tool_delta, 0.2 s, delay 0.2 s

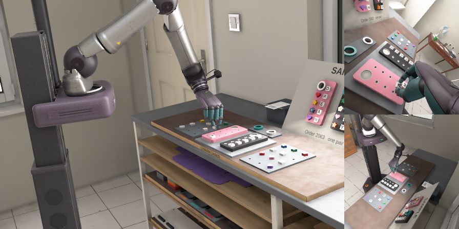R 107 559 1668, 0 100 0, 49 0 -87, 6, tips 15 32 125, 16 60 126, 7 45 63, -10 43 56, -22 41 51. Base. Camera 639, -3 29 96, 99 10 0

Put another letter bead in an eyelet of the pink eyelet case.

R497522515500500500494t501510497i501491497m500500500r500499500l501500500 B500500500
